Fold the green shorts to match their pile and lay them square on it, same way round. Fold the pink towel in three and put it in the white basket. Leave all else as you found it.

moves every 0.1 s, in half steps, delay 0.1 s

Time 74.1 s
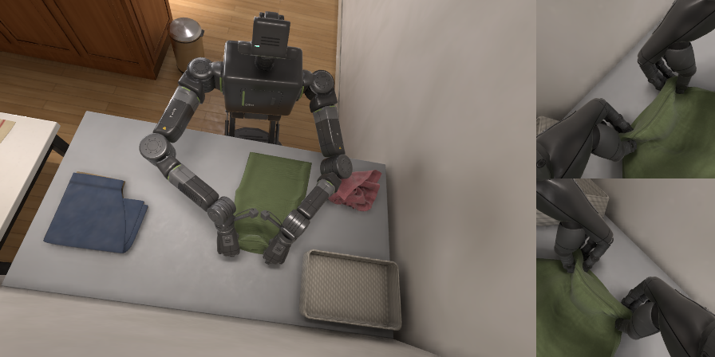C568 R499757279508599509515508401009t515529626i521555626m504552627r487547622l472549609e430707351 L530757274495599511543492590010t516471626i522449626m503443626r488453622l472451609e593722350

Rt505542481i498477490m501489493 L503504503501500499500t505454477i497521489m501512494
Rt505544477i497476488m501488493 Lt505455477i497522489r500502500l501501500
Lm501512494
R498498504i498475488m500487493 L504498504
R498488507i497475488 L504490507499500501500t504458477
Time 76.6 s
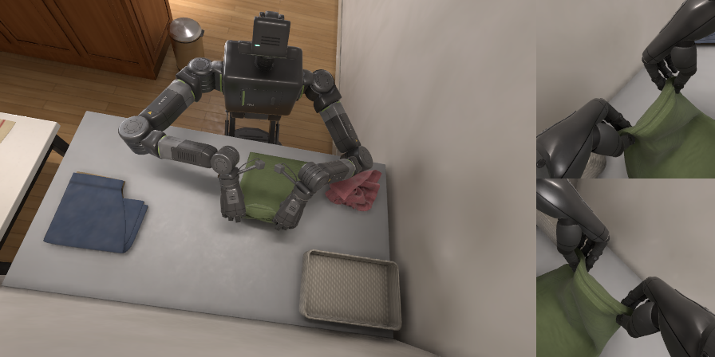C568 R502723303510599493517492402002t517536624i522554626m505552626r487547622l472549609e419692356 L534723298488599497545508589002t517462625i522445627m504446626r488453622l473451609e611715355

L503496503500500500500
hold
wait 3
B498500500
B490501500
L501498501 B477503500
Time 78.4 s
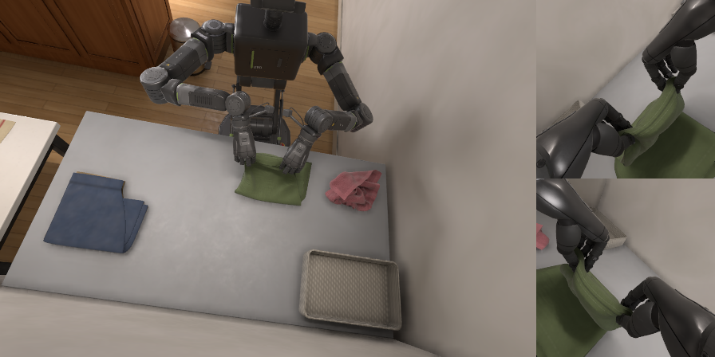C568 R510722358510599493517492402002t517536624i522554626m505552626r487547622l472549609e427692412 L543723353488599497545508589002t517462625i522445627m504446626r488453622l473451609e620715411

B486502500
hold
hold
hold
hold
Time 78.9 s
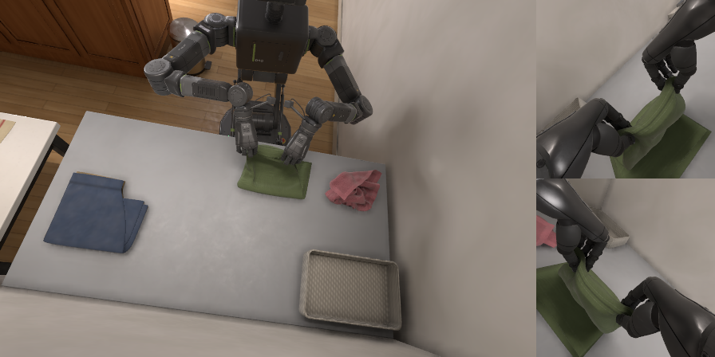C568 R510723362510599494517492402002t517536624i522554626m505552626r487547622l472549609e427692415 L543723357488599497545508589002t517462625i522445627m504446626r488453622l473451609e620715414

hold
hold
hold
hold
R500504508496500501500 L500504508496500501500
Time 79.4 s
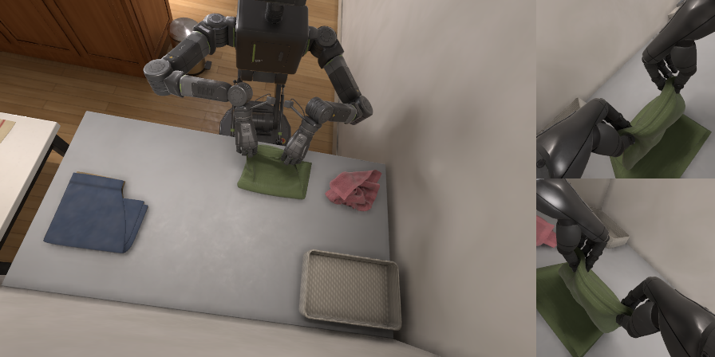C568 R511723363510599493517492402002t517536624i522554626m505552626r487547622l472549609e427692416 L543723358488599497545508589002t517462625i522445627m504446626r488453622l473451609e620715414

R501508516491500502500 L501508516492500500500
R500516524487500504500 L500516524487500501500
R498522528484500503500 L500522527482500500500
R497528530483500505500 L500528530480500502500
R500530530481498506500 L500528530480500502500
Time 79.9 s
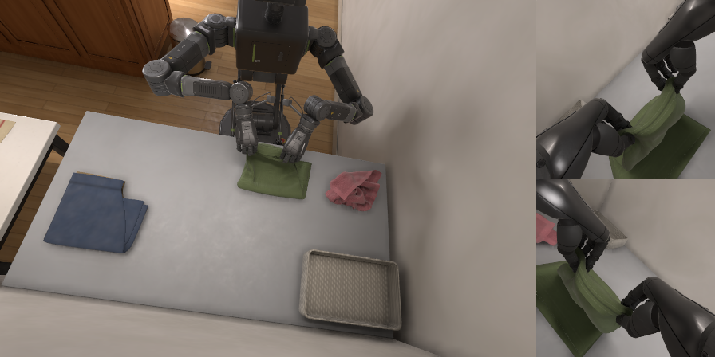C568 R510726366508599485517484403002t517536624i522554626m505552627r487547622l472549609e426694416 L543726361488599489545516588002t517462625i522445627m504446626r488453622l473451609e623719417

R500530530481498506500 L500530530482500500500
R498532528480500505500 L500532527482500500500
R498532528480500505500 L500532527480502502500
R498532528483500505500 L500534527480500502500
R500532527483500505500 L500534527480500502500
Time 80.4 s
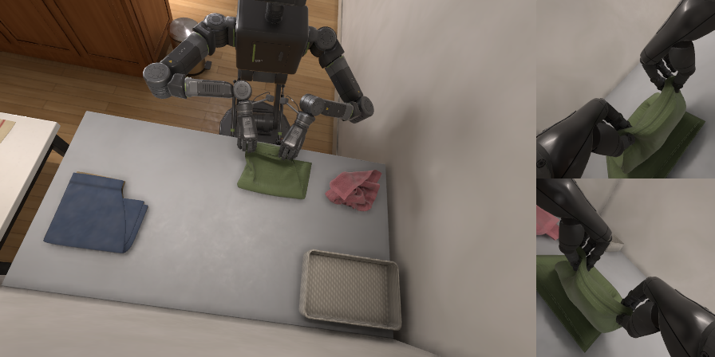C568 R510735373504594467519467407002t517536624i522554626m505553627r487547622l472549609e424701418 L542735368487595470545532583002t517462625i522445627m504446626r488453622l473451609e630728426

R500534527483500505500 L501534526482500500500
R500528521484500503500 L502528520486500502500
R502520517489498502500e503510500 L501522516489500502500
R510518518492496500500e516444485 L501520513490500501500
R506518516492498500500e537368475 L501518513490500501500
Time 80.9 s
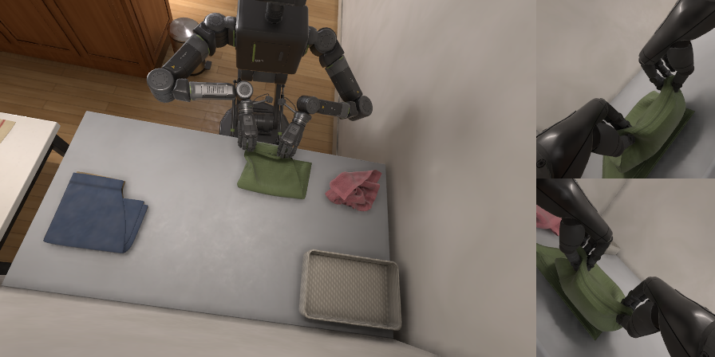C568 R510742378502590456520457412002t517537624i522554626m505553627r487547622l472549609e426702417 L542742373485590458545544578002t517462624i522445627m504446626r488453622l473451609e633735433

R508520517492500500500e577318469 L501518513491500502500
R498522513491502502500e620304478 L501520513490500501500e502510514
R494524514493502504500e661324491 L501522513490500501500e507518520
R485520508490504504500e665366505 L501522513489500502500
R490516509490504504500e630432504 L499520514490500504500
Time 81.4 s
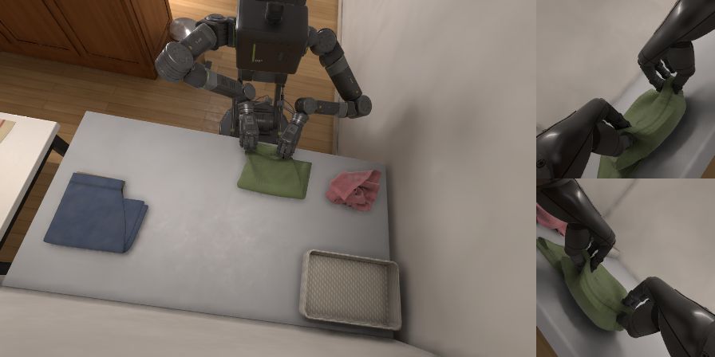C568 R511748381502586449521450416002t517537624i522554626m505553627r487547622l472549609e456660413 L543747375485586451544550574002t517462624i522445627m504446626r488453622l473451609e634740439

R494514508493502504500e577480499 L498518513491500502500
R497508505e530500497
R497502503e510500499
L499500501
hold
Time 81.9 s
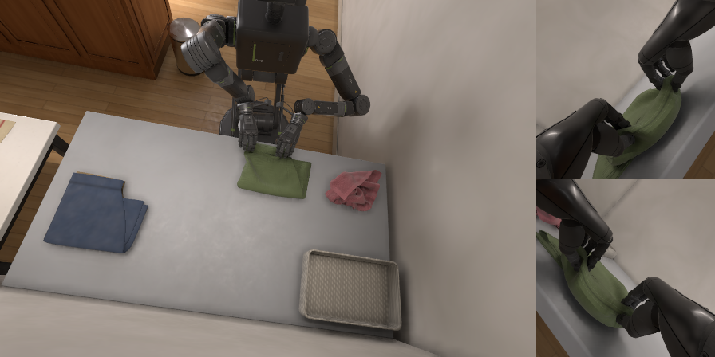C568 R510750381500583445521446418002t517537624i522554627m505553627r487547622l472549609e466658413 L542750377483583447544554572002t517461624i522444627m504445626r488453622l473451609e635742442

hold
R498500507 L501500507
R498502513499500499500 L502500511
R499504517 L502502514
R499502517 L502502514
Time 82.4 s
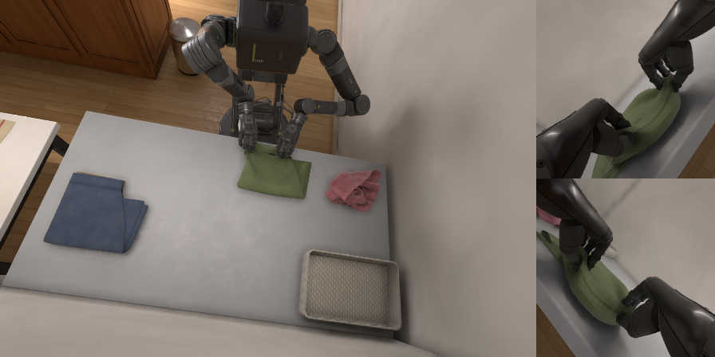C568 R510751383500583445521446418002t517537624i522554627m505552627r487547622l472549609e467659412 L543751378483583447544554572002t517461624i522444627m504445626r488453622l473451609e635742443

R499500511 L502502511
R498500507
hold
hold
hold
R496498501504500499500t503537481i497476489m500488493r500501500l500502500 L500498500506500497500t503464481i497527488m501510494r500499500l499498500
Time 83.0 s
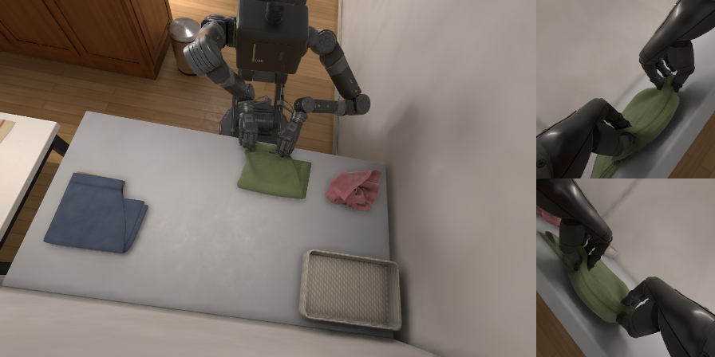C568 R511751384500583445520446418002t517537624i522554627m505552627r487547622l472549609e467660412 L543751380483583447544554572002t517461624i522444627m504445626r488453622l473451609e636743444

R494500500509500498500t501519492i499492496m499501497r499512502l498509502 L500500500510500496500t501483492i499509497m500499498r499488501l497490502
R494500500510500496500t499491500i499514500m499518500r499522501l498525502 L499498499511500498500t499512500i499488499m500488499r498474501l497477502
R496500498513500496500t498477501i499522500m499522500r500531501l500527500e466496507 L499500499513500499500t498525500i499478499m500477499r499471500l500471500
R497498500513500496500t498473501i499519498m500519499r501521499 L500500500513500499500t499528500i499478498m500479499r501482499l502479498
R499498499513500496500t499482500i500515498m500513499r501511498l501512498e460500506 L499498501513500499500i499482498r502490499
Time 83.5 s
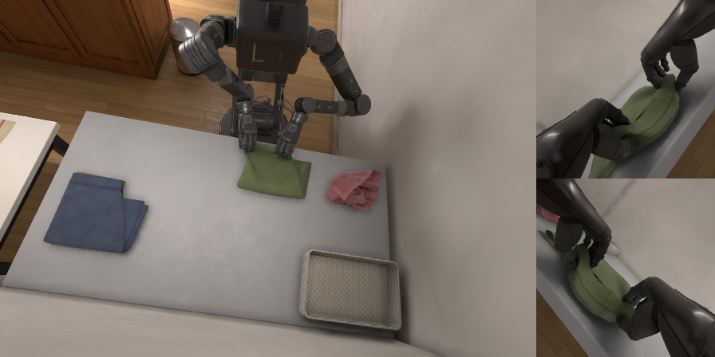C568 R510752384502587451519451415024t516529624i521567627m504568626r486569623l470571611e463658413 L543752379484587454544548576024t516471624i521434627m504432625r486429623l470429611e635741441

R499500499513500496500t500494499i500507499r501503498l501506499e459506505 L497498500513500499500t500506500i500494499m500496500l501495499
R499500499513500496500i500503500m500503500 L497498500513500499500t500500501i500499500
R499498499512498495500t500501500r500501500e464504508 L497498500513500499500
R499498501511498498500i500499500e463506506 L500500500513500496500i500501500
R499500501511500498500 L499500499513500496500t500499500
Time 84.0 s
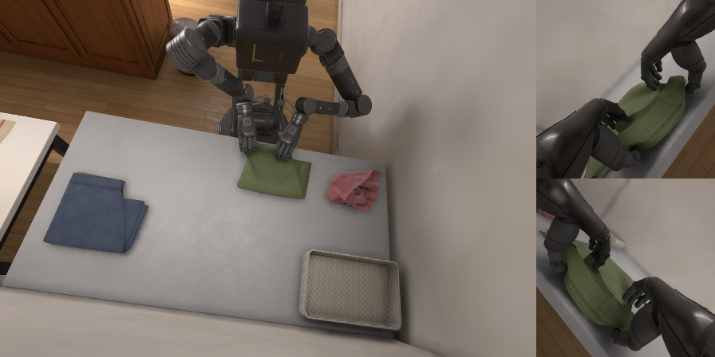C568 R510752384504592461518461410053t515513624i521581625m504580625r488580621l472582609e454658414 L543752379485592464544539581054t515488625i521419625m504419625r488420622l472417609e635739438

R500500500513500496500e467508505 L497498500513500499500
R497502500513500496500 L499500501513500499500
R499498499513500496500e467508508 L500500500513500499500
R499498499511500498500e473512506 L500498500513500499500
R499500499513500496500 L500498500513500499500
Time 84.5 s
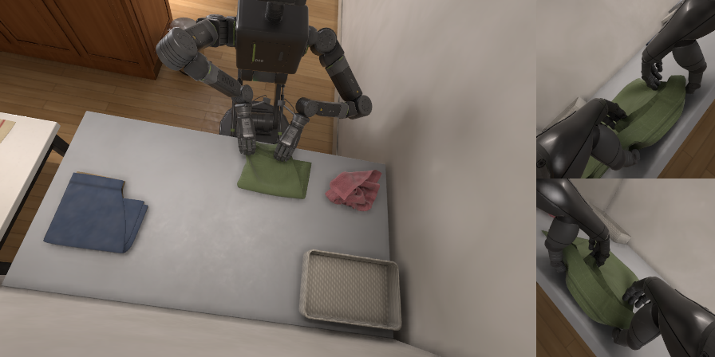C568 R510753384506596471518471406052t515513624i521580625m504580625r487581621l472582609e446660416 L543753379486596475545529585053t515487625i521419625m504419625r488419622l472417609e633736435

R497500500512500495500e474508507 L499498499511500498500
R499500501512500495500e473514506 L500502500513500499500
R500500500513500496500e473510506 L499500499513500499500
R499498499511500498500e478506506 L499498499511500498500
L499500501
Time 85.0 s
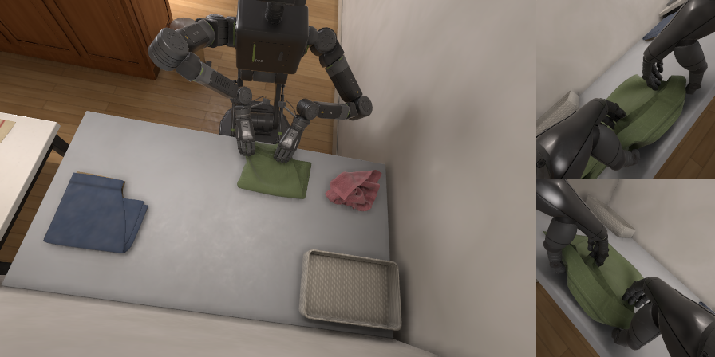C568 R510754384509598483517482403052t515513624i521580625m504580625r487581621l472582609e438663418 L543754379487598487545518588053t515487625i521419625m504419625r488419622l472417609e632734431

L501498501503500500500
R500498503500500500500
hold
L499498501
L499498501
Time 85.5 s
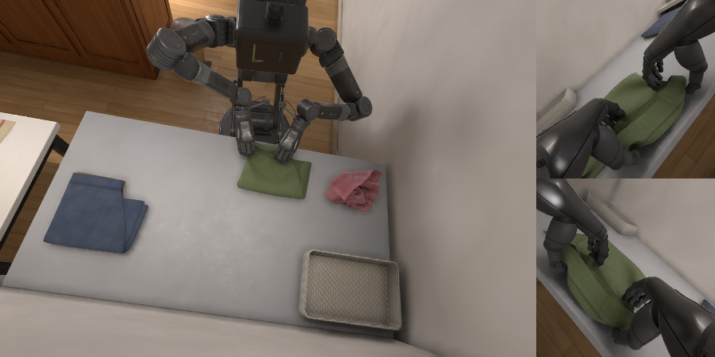C568 R510754384510598485517484403052t515513624i521580625m504580625r487581621l472582609e438663418 L543754379487599489545516588053t515487625i521419625m504419625r488419622l472417609e632734431

hold
B498500500
B497500500
B496501500
B496501500
B495501500
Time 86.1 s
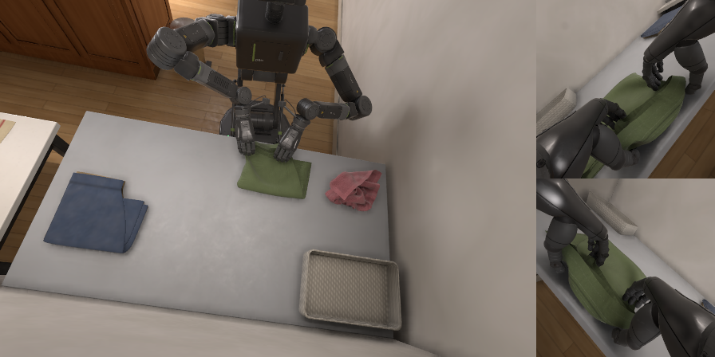C568 R510754386510598485517483403052t515513624i521580625m504580625r487581621l472582609e438663419 L543754381487599489545516588053t515487625i521419625m504419625r488419622l472417609e632734433

R500498500 B494501500
B493501500
B493501500
B492501500
B492501500
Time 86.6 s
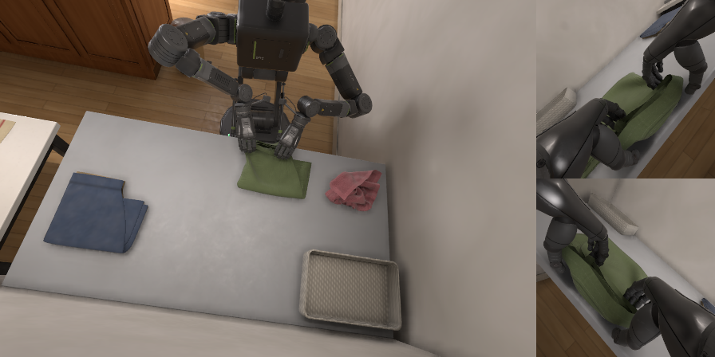C568 R511754389510598485517484403052t515513624i521580625m504580625r487581621l472582609e439663423 L544754384487599489545516588053t515487625i521419625m504419625r488419622l472417609e633734436

B491501500
B491501500
B490501500
B490501501
B490502501
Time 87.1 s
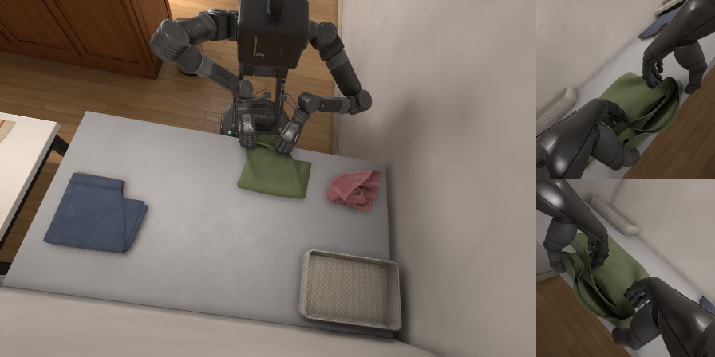C568 R511754394510598485517484403052t515513624i521580625m504580625r487581621l472582609e439663427 L545754389487599489545516588053t515487625i521419625m504419625r488419622l472417609e633734440

B490502500
B489502499
B489501500
B489501500
B489501500
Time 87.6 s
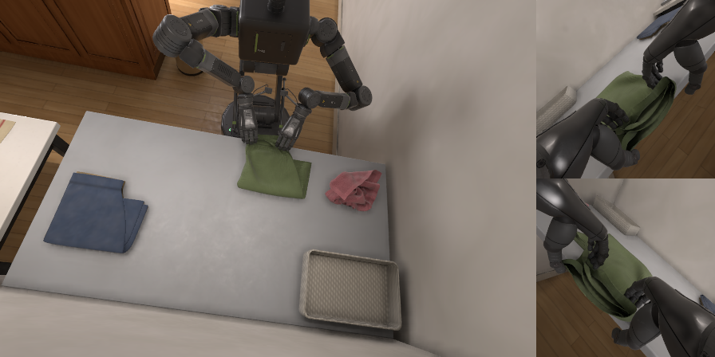C568 R512754399510598485517484403052t515513624i521580625m504580625r487581621l472582609e440663433 L546754395487599489545516588053t515487625i521419625m504419625r488419622l472417609e634734446

B490502500
B490502501
B490501500
B491501500
B491501500
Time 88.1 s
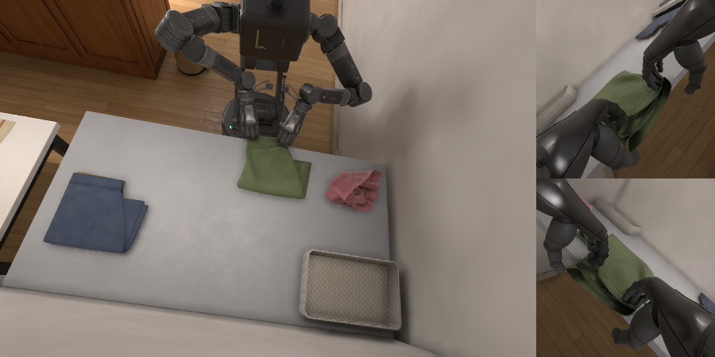C568 R513754405510598485517484403052t515513624i521580625m504580625r487581621l472582609e441663438 L547754400487599489545516588053t515487625i521419625m504419625r488419622l472417609e635734452

B491501500
B492501500
B493501500
B494501500
B494501500
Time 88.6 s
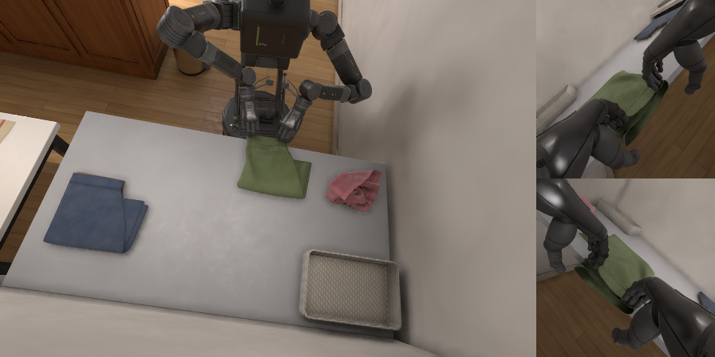C568 R514754410510598485517484403052t515513624i521580625m504581625r487581621l472582609e442663443 L547754405487599489545516588053t515487625i521419625m504419625r488419622l472417609e635734457

B495501500
B496501500
B496501500
hold
B498500500
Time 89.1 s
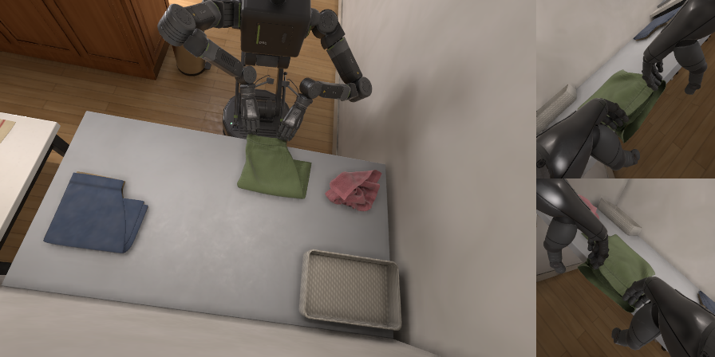C568 R514754412510598485517484403052t515513624i521580625m504580625r487581621l472582609e442663445 L548754407487599489545516588053t515487625i521419625m504419625r488419622l472417609e636734459

hold
B498500500
B496500500
B495501500
hold
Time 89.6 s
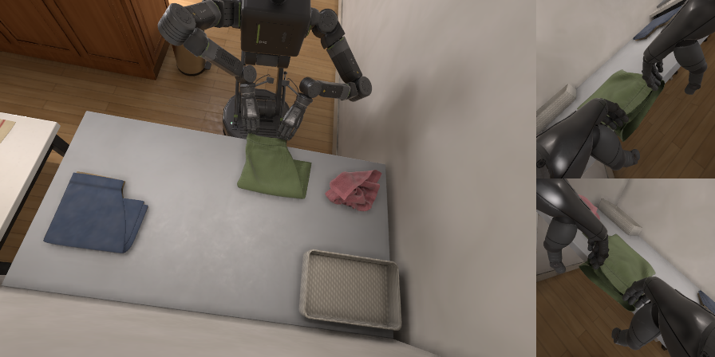C568 R514754413510598485517484403052t515513624i521580625m504580625r487581621l472582609e442663447 L548754409487599489545516588053t515487625i521419625m504419625r488419622l472417609e636734461

hold
hold
hold
hold
hold
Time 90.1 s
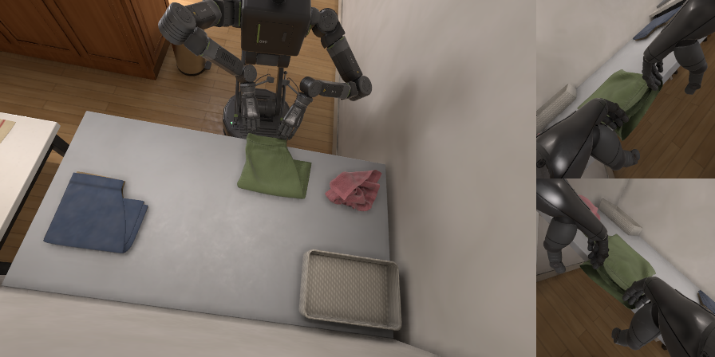C568 R515754413510598485517484403052t515513624i521580625m504580625r487581621l472582609e442663447 L548754409487599489545516588053t515487625i521419625m504419625r488419622l472417609e636734461

hold
hold
hold
R500482503t500499500i500501500m500501500r500501500l500502500e487498506 L500482503t500501500i500499500m500499500r500498500l500499500
R500464503t500494500i500507500m500506500r500507500l501504500e474500513 L501464501t500506500i500494500m500494500r500493500l501494500
R500444503m500506500e464500519 L504442502l501495500
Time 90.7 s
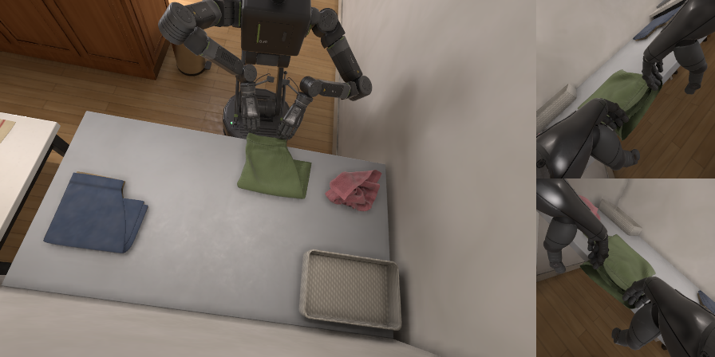C568 R515753414510598485517484403053t515513624i521580625m504581625r487581621l472583609e442663448 L548753409487599489545516588053t515487625i521419625m504419625r488419622l472417609e636734461

R499434501r500504500e470490524 L507432499l500496499
R499440501i500501500l500502500 L511438501l500499500
R500452500501502501500 L514454498501496499500
R502466493504506502500l500502500 L516466491504490496500
R502474482508510503500 L518474481507486496500
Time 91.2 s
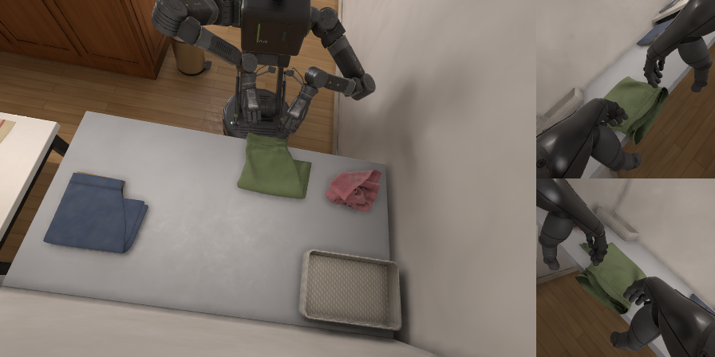C568 R514740414509598485517484403064t515507624i521587625m504586625r487587622l473588609e436659453 L550739409487599489544515588064t515493625i521414625m504413625r488413622l472410609e637727457

R502478469510510502500 L522480470509484495500
R502480458510510502500 L525482459509482495500
R503482446510512502500 L527482446509482495500
R502484436510512502500e532492488 L530486438507482496500
R503488428510512502500 L535488428506482495500
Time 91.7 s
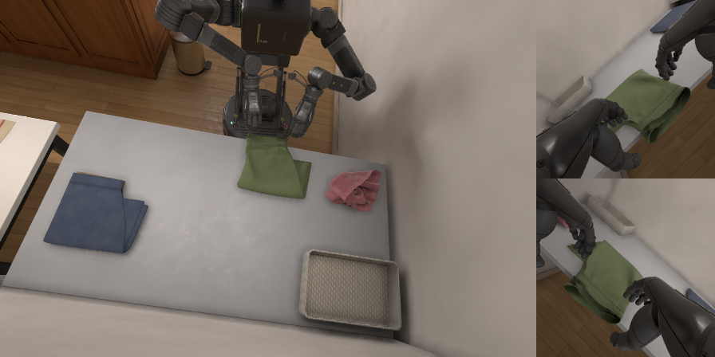C568 R515734403506600494507493400065t515507624i521587625m504586625r487587622l473589609e442655452 L557734398493600496530506595064t515493625i521414625m504413625r488413622l472411609e633721452

R501490424508510503500 L535490425506482495500
R502494434507508502500 L532494434506486495500
R500496449504506502500 L525496450504490496500
R500496473501504501500 L513496475501494499500
hold
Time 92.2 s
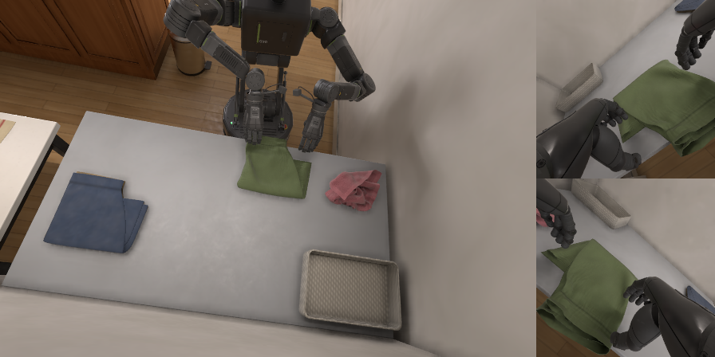C568 R516733387504600500500500400065t515507624i521587625m504586625r487587622l473589609e448657448 L565733383496600501519500598064t515493625i521414625m504413625r488413622l472411609e630718448

hold
L499498501
hold
hold
hold
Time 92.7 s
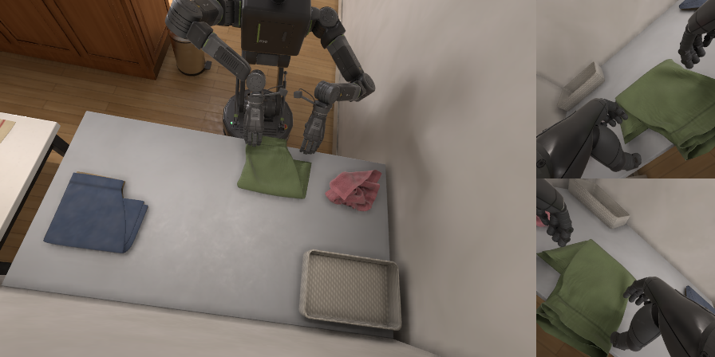C568 R516733387503600500499500400065t515507624i521587625m504586625r487587622l473589609e449657448 L565733382496600501518500598064t515493625i521414625m504413625r488413622l472411609e630718448

hold
hold
L497496503
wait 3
B503500499
B511500498
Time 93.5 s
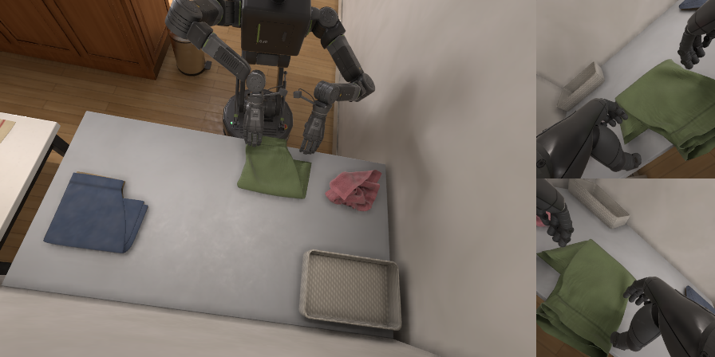C568 R516733387503600500499500400065t515507624i521587625m504586625r487587622l473589609e448657448 L565733382496600500518500598064t515493625i521414625m504413625r488413622l472411609e629718447

B523500496
B535500494
L499504493 B545499492
B550499491
B552499491
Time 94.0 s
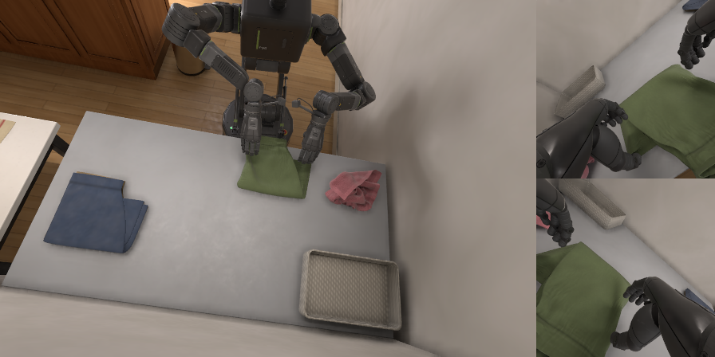C568 R513733370503600500497500400065t515507624i521587625m504586625r487587622l473589609e446657430 L562733364496600500520500598064t515493625i521414625m504413625r488413622l472411609e627718426

R498496504 B551499491
B548499492
B541500493
B531500494
B520500496
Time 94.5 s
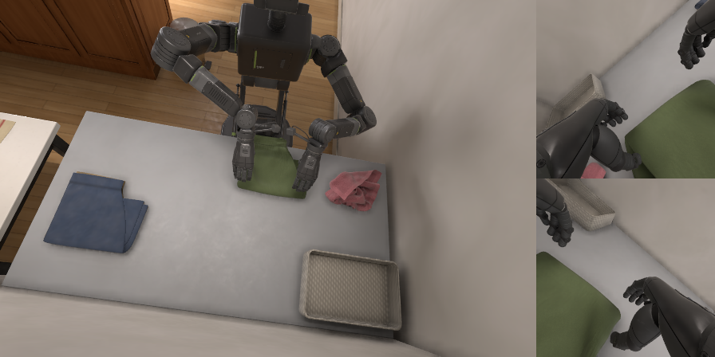C568 R507733345503600500494500400065t515507624i521587625m504586625r487587622l473589609e442657409 L556733337496600501523500597064t515493625i521414625m504413625r488413622l472411609e623718399

hold
hold
hold
hold
hold
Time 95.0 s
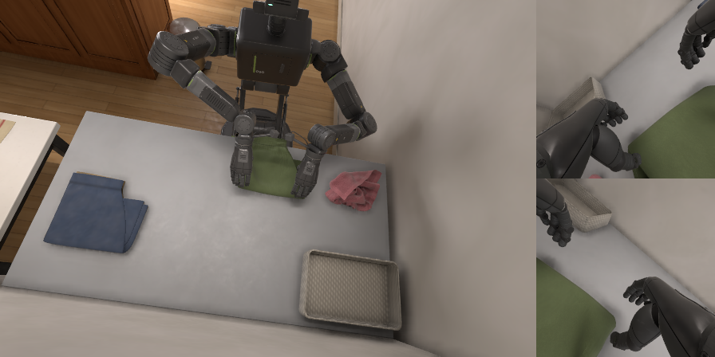C568 R506732343503600499494499400065t515507624i521587625m504586625r487587622l473589609e442657407 L555732336496600500524501597064t515493625i521414625m504413625r488413622l472411609e623718397

hold
hold
hold
hold
hold
